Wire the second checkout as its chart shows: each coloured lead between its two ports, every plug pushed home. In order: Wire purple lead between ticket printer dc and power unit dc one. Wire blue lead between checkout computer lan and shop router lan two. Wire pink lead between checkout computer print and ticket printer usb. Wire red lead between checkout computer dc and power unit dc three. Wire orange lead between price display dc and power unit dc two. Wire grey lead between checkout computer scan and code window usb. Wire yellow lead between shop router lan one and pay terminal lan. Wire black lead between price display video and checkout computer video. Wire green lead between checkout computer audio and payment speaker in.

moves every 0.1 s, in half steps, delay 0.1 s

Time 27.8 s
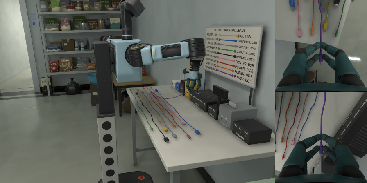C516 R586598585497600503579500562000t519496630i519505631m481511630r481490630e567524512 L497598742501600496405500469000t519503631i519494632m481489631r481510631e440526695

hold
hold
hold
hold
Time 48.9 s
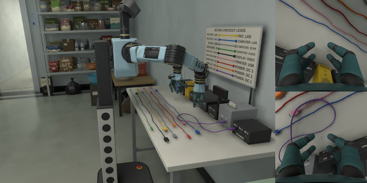C516 R587613566496600501521500598031t519477631i519523631m481523631r481477631e541531512 L567613639497600498436500577031t518524631i519477631m481477631r481523631e530550707

B486557527
B488551525
B489545521
B491537518
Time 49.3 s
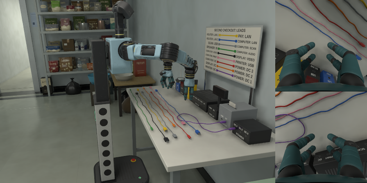C516 R580613599496600500513500599031t519477631i519523631m481523631r481477631e539531541 L554613670497600497430500572031t518524631i519477631m481477631r481523631e513550734

B493529514
B495520510
B497512505
hold
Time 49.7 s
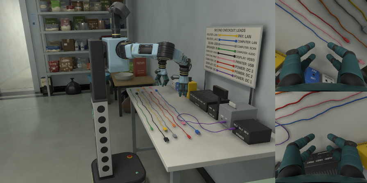C516 R576613616496600500509500600031t519477631i519523631m481523631r481477631e537531557 L546613687497600497427500569031t518524631i519477631m481477631r481523631e502550748

hold
hold
hold
hold
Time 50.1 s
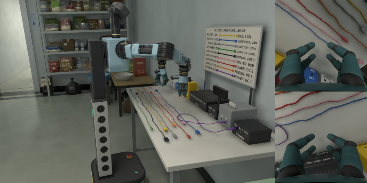C516 R576613617496600501508500600031t519477631i519523631m481523631r481477631e537531558 L546613687497600497427500569031t518524631i519477631m481477631r481523631e501550749

hold
hold
hold
R497498459500514500500 L494500510500490500500
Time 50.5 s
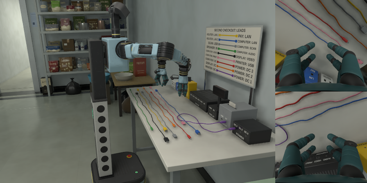C516 R575613617496600500508500600031t519477631i519523631m481523631r481477631e537531558 L546613687497600497427500569031t518524631i519477631m481477631r481523631e501550749

R496498420500528500500 L491500521500480500500
R494498390500540500500 L490498530499470498500
R493498379500544500500 L488498530499468498500
R495500377498546501500 L488498532500468500500
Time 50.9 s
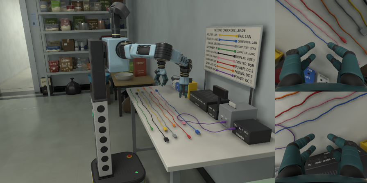C516 R575613607496600501521500598031t519477631i519523631m481523631r481477631e531531551 L545613690497600497421500562031t518524631i519477631m481477631r481523631e500550752

R497500376498546501500 L489500534500468500500
R497500376498546501500 L491500534500468500500
R497498378498544501500 L491500534500468500500
R497498378498544501500 L489500534500468500500
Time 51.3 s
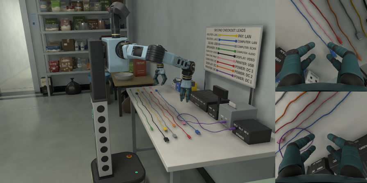C516 R575613586496600502546500589031t519477631i519523631m481523631r481477631e520533541 L544613695498600496411500546031t518524631i519477631m481477631r481523631e496551756

R499498376498544501500 L489500534500468500500
R499498376498546501500 L489500534500468500500
R497498376498546501500 L491500536500468500500
R497498376498544499500 L491500536500468500500
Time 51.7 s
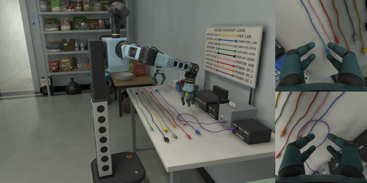C516 R575613565496600503567500574031t519477631i519523631m481523631r481477631e510534535 L542613700499600496404500529031t518524631i519477631m481477631r481523631e492551760

R499498376498544499500 L491500536500468500500
R501498375499544498500 L489500536500468500500
R501498375500546500500 L489500536500468500500
R501498375498544501500 L489500536500468500500
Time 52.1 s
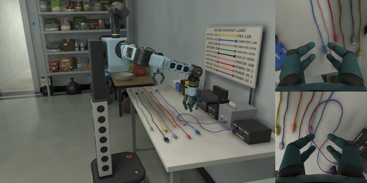C516 R575613545497600504584500555031t519477631i519523631m481523631r481477631e504535533 L541613706500600496401500510031t518524631i519477631m481477631r481523631e488551763

R501498375498544501500 L491498536500468500500e478490519
R500498373498544499500 L491498536500468500500
R500498380498542499500 L491500536500468500500
R499498415498530499500 L492500525
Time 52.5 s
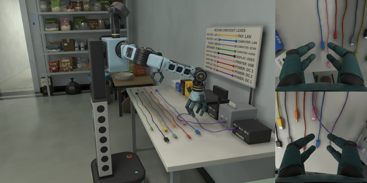C516 R576613523498600505595500531031t519477631i519523631m481523631r481477631e504535533 L540613712501600496400500492031t518524631i519477631m481477631r481523631e484550766

R500498456 L494500514500488500500
hold
hold
R498498501
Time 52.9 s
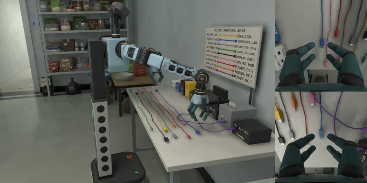C516 R576613512499600505598500518031t519477631i519523631m481523631r481477631e507535534 L539613715501600496402500482031t518524631i519477631m481477631r481523631e482549768

hold
hold
hold
L499500502
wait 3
R493532521500502500500t500502499i500497499m500497499r500503499 L494534485t500506500i500494500m500494500r500506500
R489566536t500507498i500490497m500489497r500511497 L490570472498500501500
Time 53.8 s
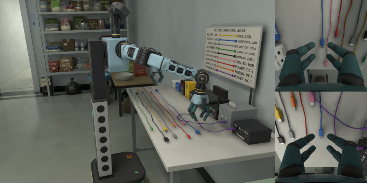C516 R576613512499600504598500519031t519477631i519523631m481523631r481477631e507535534 L539613715501600496402500482031t518524631i519477631m481477631r481523631e482549768

R489592543t500503499i500496499m500495499r500505499 L488594466
R491592534t500507498i500489497m500489497r500511497 L491594474r500503500
R494576522t500497501i500505502m500505502r500495502 L493578483
R494556510i500505502m500506502 L494560493
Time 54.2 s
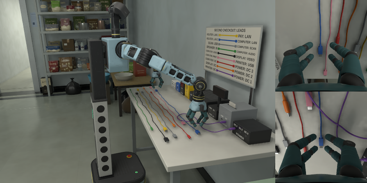C516 R575626518499600504598500518020t519481630i519517629m481516629r481484629e510537535 L538626710500600495402499482042t518529631i519471631m481471631r481529631e484555765

R495532504t500495502 L496534499
hold
hold
Rm500502500r500498500
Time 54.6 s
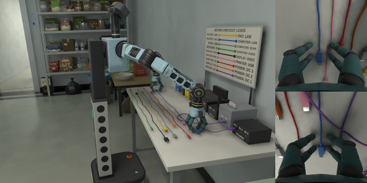C516 R575633519499600504598500518027t519478631i519521631m481521631r481480631e512539537 L538633709501600495402500482042t518530631i519471631m481471631r481529631e484559763

Rr500497500
Lr500501500
Rt500505500i500495500m500497501r500503501 Lt500495500i500506500m500505500r500495500
Rm500497501r500503501
Rt500505500 Lt500495500
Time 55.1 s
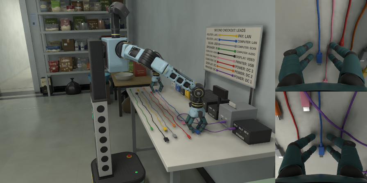C516 R575633519499600504598500518024t519480631i519520631m481521631r481480631e512539537 L538633709501600496402500482039t518528631i519473631m481471631r481528631e484559763

Rt500505500i500495500m500495500r500505500 Lt500495500i500506500m500505500r500495500
Rt500505500i500495500m500495500r500505500 Lt500495500i500506500m500505500r500495500
Rt500505500m500495500r500505500 Lt500495500i500506500m500505500
Rt500505500i500495500m500495500r500505500 Lt500495500i500506500m500505500r500495500
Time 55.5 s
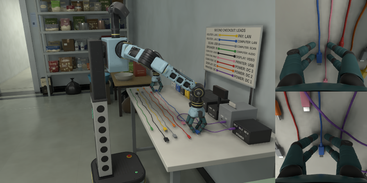C516 R575633519499600504598500518012t519486631i519514631m481517631r481483631e512539537 L538633709501600496402500482025t518521631i519480631m481475631r481524631e484559763

Rt500505500i500495500m500495500r500505500 Lt500495500i500506500m500505500r500495500
Rt500505500i500495500m500495500r500505500 L498504501t500495500i500506500m500505500
Rt500505500i500495500m500499500r500500499 Lt500495500i500506500m500500501r500495500
Rt500505500i500495500r500500499 Lt500495500i500506500m500499500r500495500
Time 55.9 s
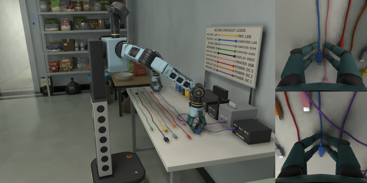C516 R575633519499600504598500518002t519492631i519509631m481515632r481486632e512539537 L538633709501600496402500482013t518516631i519486631m481479631r481520631e484559763

Rt500506500i500495500 Lt500495500i500506500
Rt500507500i500494500 Lt500494500i500506500r500496500
Rt500507499i500493499 Lt500494499i500506499r500496500
Rt500509496i500488495m500490497r500509498 Lt500494499i500506499r500496500
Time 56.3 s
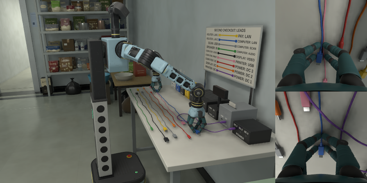C516 R574633519499600504598500518000t519494633i519509633m481515631r481485631e512539537 L538633709501600496402500482002t518510631i519492632m481478631r481516631e484559763

Rt500521487i500469481m500471485r500527486 Lt500494499i500507499r500496500
Rt500531477i500456464m500458470r500541472 Lt500498499i500502499r500496500
Rt500534474i500454458m500456465r500543466 Lr500496500
Lt500496498i500504498m500501500r500499500
